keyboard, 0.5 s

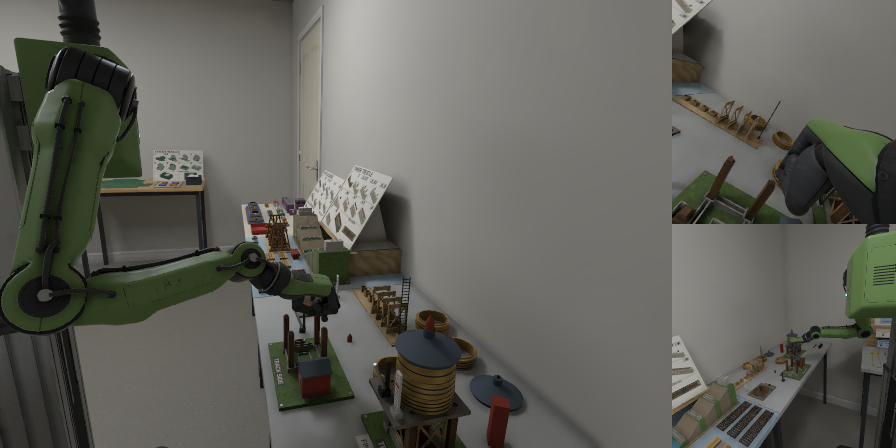R -14 395 704, 29 94 17, 92 -33 23, 0, tips 21 44 81, 17 47 124, 6 44 74, -10 40 66. Base. Camera 524, 1 26 97, 100 -3 0

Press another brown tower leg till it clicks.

> d1 f11 w1
